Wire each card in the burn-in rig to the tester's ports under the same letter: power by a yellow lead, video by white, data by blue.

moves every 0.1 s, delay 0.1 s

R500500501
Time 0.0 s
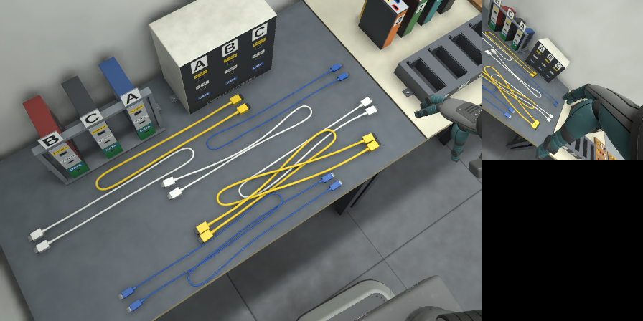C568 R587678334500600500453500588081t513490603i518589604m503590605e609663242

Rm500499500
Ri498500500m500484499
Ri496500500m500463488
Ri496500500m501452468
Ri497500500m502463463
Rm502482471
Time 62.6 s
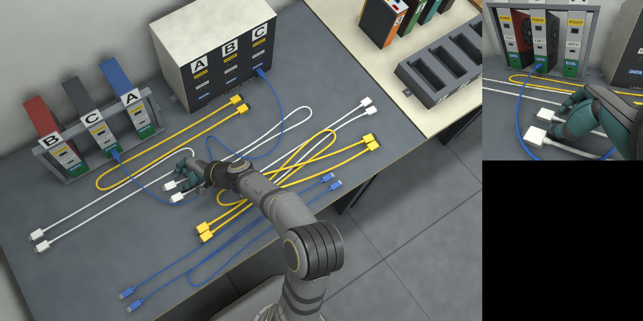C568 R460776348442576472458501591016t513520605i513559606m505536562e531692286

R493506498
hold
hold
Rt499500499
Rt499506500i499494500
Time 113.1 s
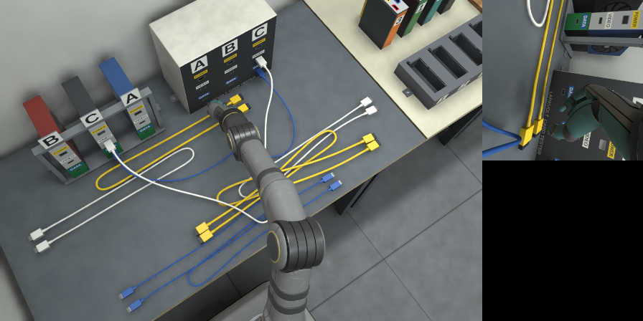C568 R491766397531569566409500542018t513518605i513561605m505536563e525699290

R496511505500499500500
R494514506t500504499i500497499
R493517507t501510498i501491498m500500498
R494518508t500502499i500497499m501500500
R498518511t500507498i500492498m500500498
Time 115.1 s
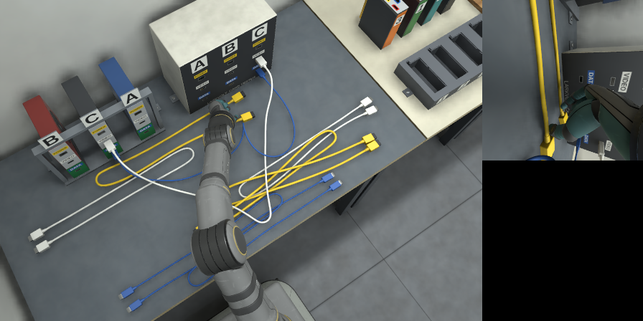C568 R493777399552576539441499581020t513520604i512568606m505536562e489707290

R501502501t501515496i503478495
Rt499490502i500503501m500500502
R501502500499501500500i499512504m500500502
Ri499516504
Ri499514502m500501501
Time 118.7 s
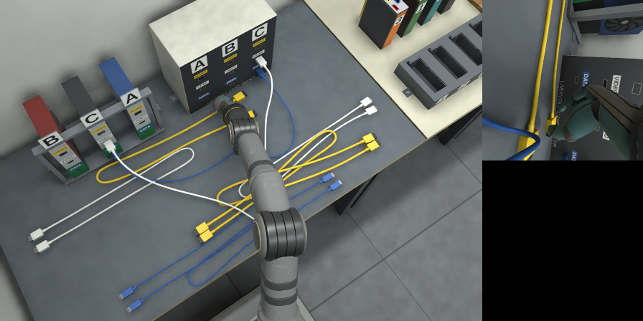C568 R495774404537572559415501553018t512518604i513560605m505537563e518704296

R504502506502494500500t500498500
R507504510503489499500
R510504514504487499500
R511505515503489499500
R510507515503493500500t500502500i500498500
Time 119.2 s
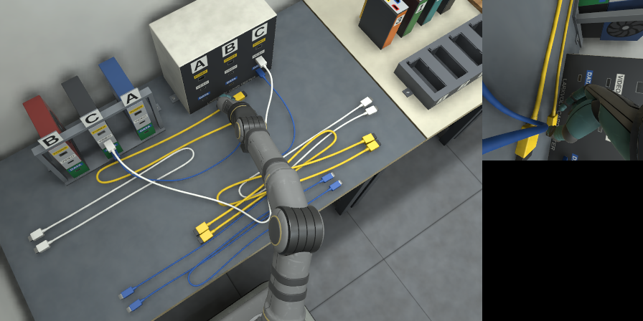C568 R497775407531570564410501543021t513516604i513562605m505537563e526707299

R507508511501498501500t500504500
R504508506500503501500t500507499i500494499m500500498
R502506500498509501500t500508499i500493499m500500497
R501503495497514501500t501508499i501493499
R500501492496518502500t501507499i501493499m500500497
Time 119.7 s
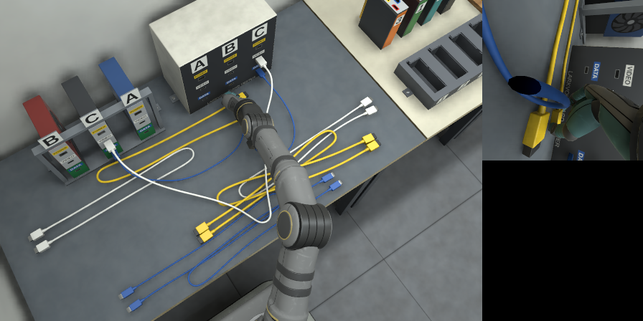C568 R499778410531570564410500544012t513522604i513558604m505537560e530712302

R501500491497521502500t502508498i501492498m500500497
R501500491496522503500t502509498i501490498
R501500492497523503500m500500497
R501499492496524503500t502505499i501493499
R500499493497524503500t502502500i501495500m500500498
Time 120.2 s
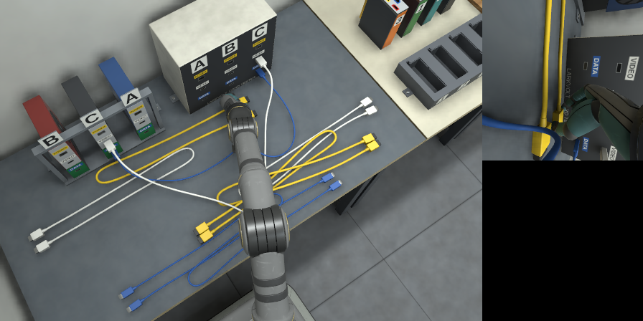C568 R500778407545574550426499567009t512525604i512557605m506537556e511707298

R500499494497521503500t502501500i501497500
R499499495498517502500t502500500i501498500
R500499497499511501500t502499500m500500501
Rt501500500m500500502
Rm500500503
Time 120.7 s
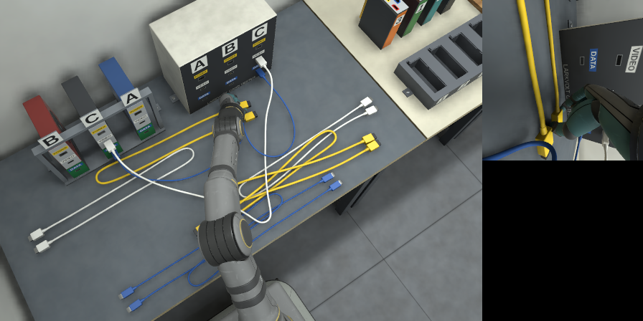C568 R500778404553577536444499583011t513524604i513557605m506537555e493709295

Rm500500503
Rm500500503
hold
R500500500500501500500t501500500i500499500
R499500499500503500500m500500501
R498500499500507499500
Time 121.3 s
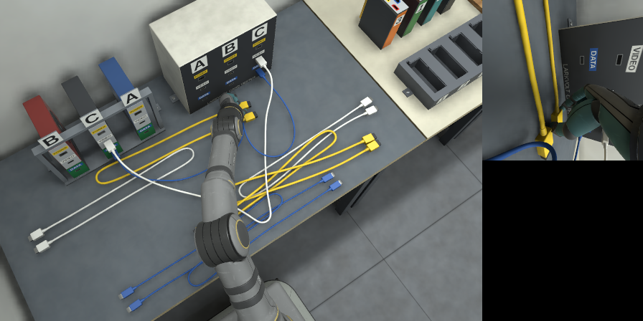C568 R500778404553577535445499584011t513524604i513557605m506537559e492710294

R497500498500511499500m500500501
R496500498500512498500
R495500499500511498500t500498500i500501500
R496499499500508498500
hold
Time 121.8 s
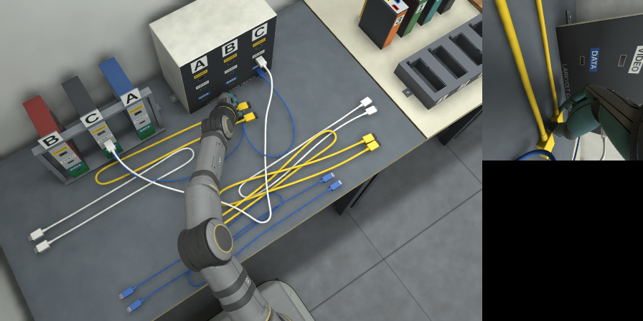C568 R499778403559576528457500590011t513523604i513557605m506537560e484715293

Rt500498500i500502500m500500502
hold
Rt500504500i500495500
Ri500496500
Ri500495500
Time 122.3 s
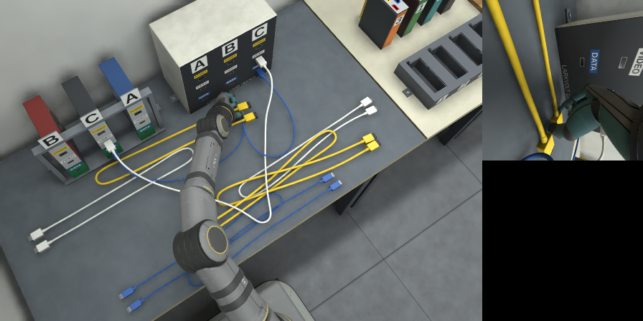C568 R499778403560575526460501591012t513522604i513557605m506537562e481717293

Rt500499500i500499500
Rt501509498i501489497m500500499
R501500500t502520493i503479492m500500497
Rt503528488i505473487
Rm500500497
Rt503527488i505474487m500500497
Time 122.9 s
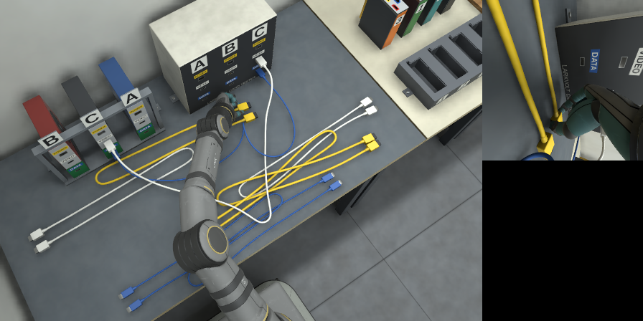C568 R499778403560575526460501591007t513525604i513553605m506537560e481717293

hold
Rm500500497
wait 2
R500497500m500500498
R500493499
R501485495500499500500
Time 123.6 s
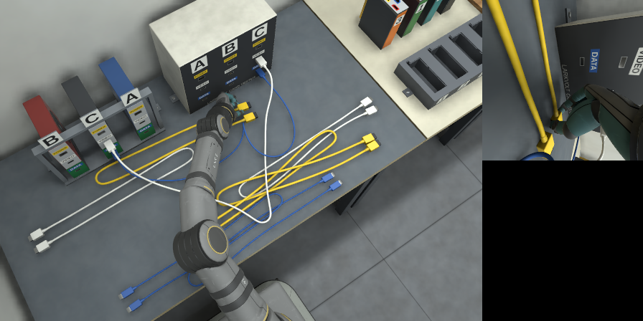C568 R499778403560575526460501591007t513526604i513553605m506537555e481717293

R501477491500497500500m500501498
R499468488500493501500
R497461486500489501500
R494456487500485501500
R492454489500481501500
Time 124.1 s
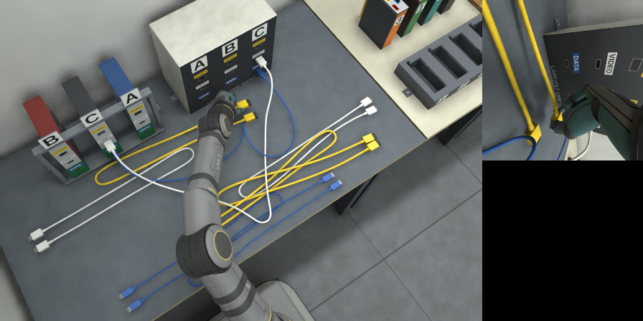C568 R498769400558576530454500589007t513526604i513553605m506538553e485709288

R490454491500478501500
R489454492500477501500
R486458490500477500500
R482463488500477500500
R476473483499476500500
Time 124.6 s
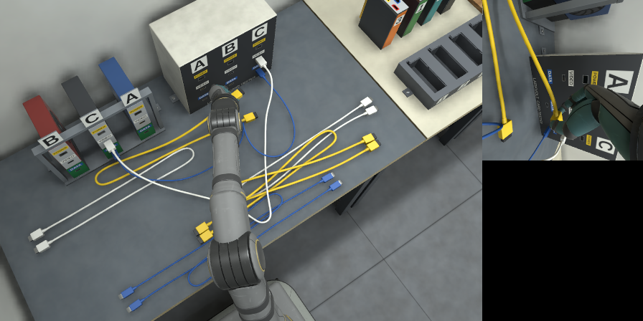C568 R494751396547576545431500572007t513526604i513553605m506538553e500696282

R471482480499476501500
R466490477499476501500
R463494475499476501500
R461497475499476500500
R461498475499476500500
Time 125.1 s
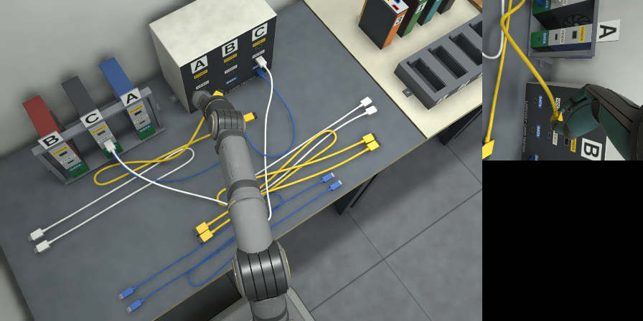C568 R482744388530577557411500547007t513526604i514553605m506538553e510691277

R461498475499476501500
R461498475499476501500
R461498475499476501500
R461498475499476500500
R461498475499476500500
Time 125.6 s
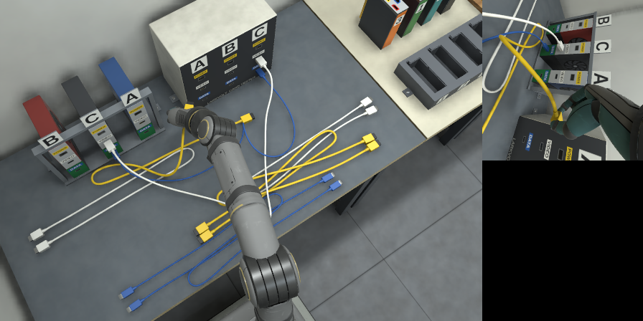C568 R466743378510578562401500515007t513526604i514553605m506538553e512689275

R461498475499476500500
R461498476499476501500
R461498476499476501500
R461498476499476501500e492505508
R461498476499477500500
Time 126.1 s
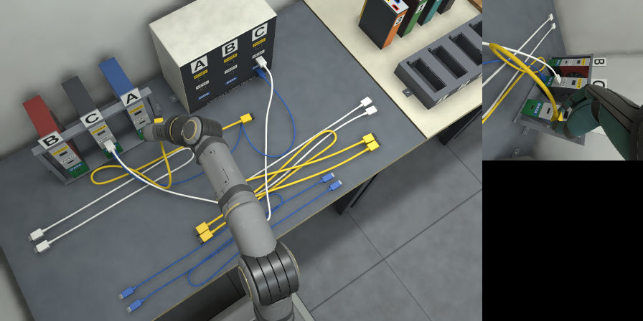C568 R450742368489578561402500482007t512526604i514553605m506538553e512690276

R461498476499477500500
R461498476499477500500
R462499479499479500500
R464500483500482500500
R468503490500487500500
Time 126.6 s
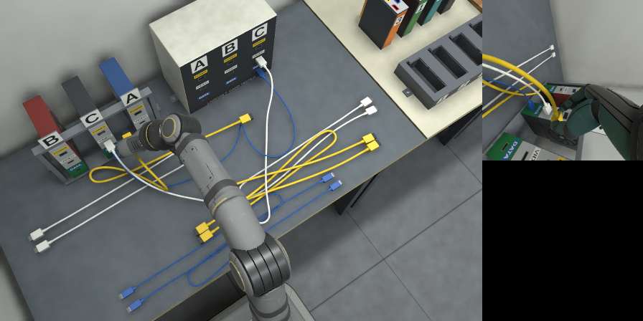C568 R433741358470579554412500452007t512526604i514553605m506538553e508693281

R474504496500492500500
R482504502
R489503505t505527488
hold
hold
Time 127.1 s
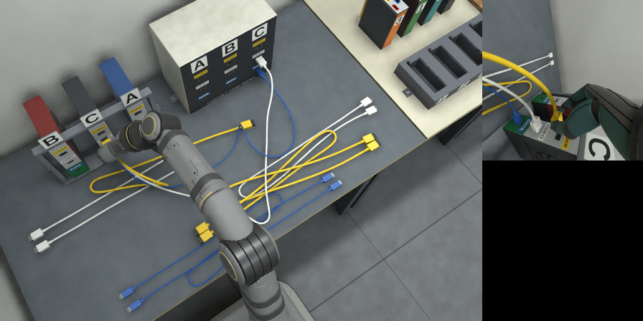C568 R423743356464579550418500442007t512526604i514553605m506538553e504697286

hold
R501500501
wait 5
R501499501
hold
hold
hold
hold
